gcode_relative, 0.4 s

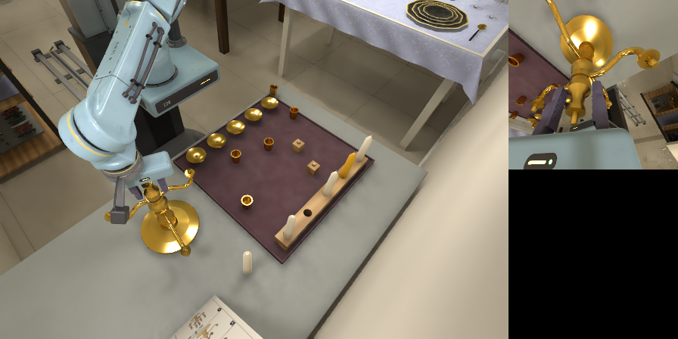R 580 -340 186, 0 1 -100, -42 -91 0, 41. Camera 942 -390 684, -39 42 -82, 72 70 2

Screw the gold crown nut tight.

G91 G1 X14.7 Y0.9 Z-0.9 A-0.5 B-0.3 C47.6 S40.7
